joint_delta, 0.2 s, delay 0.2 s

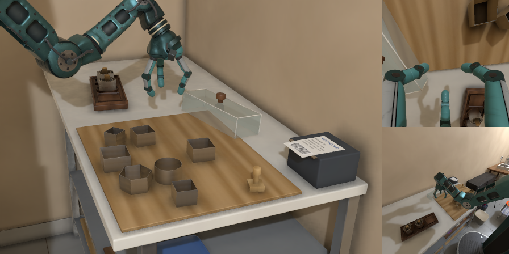R joints 25 32 90 -32 -96 -134, 498 -263 106, 1 1 -100, -14 99 1, 75, tips 0 -46 152, 40 23 152, -40 23 152. Torso joints 667. Camera -629 -808 541, 85 35 -40, 39 -92 2

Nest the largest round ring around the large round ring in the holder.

R614479539481469517500t500500500i500500500m500500500
